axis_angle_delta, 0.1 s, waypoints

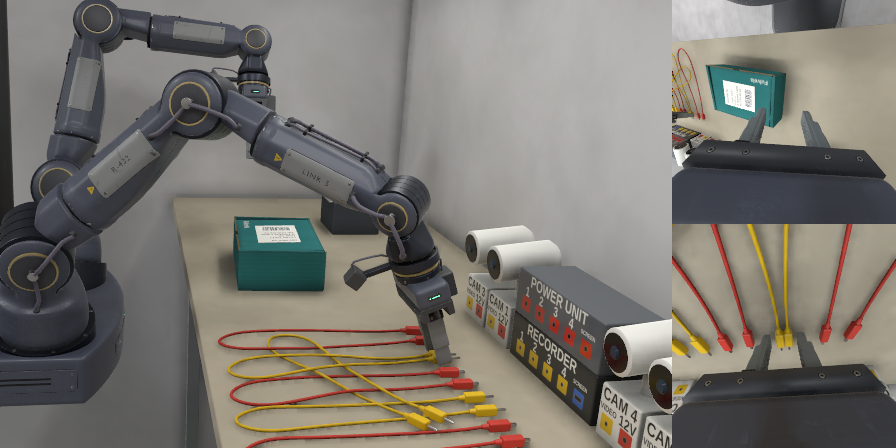R 630 -413 20, 34 2 -94, -3 100 2, 37. L 427 200 196, -3 -38 -92, 6 92 -38, 50. Base. Camera 234 -1405 466, 22 94 -25, 97 -21 7

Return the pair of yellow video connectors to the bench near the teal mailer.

right position: 0.0 0.0 0.0; rotation: 0.90 0.34 -0.27 0.1; gripper: 3.2
left rotation: -0.95 0.31 0.04 0.1
base: 0.0 0.0 0.0
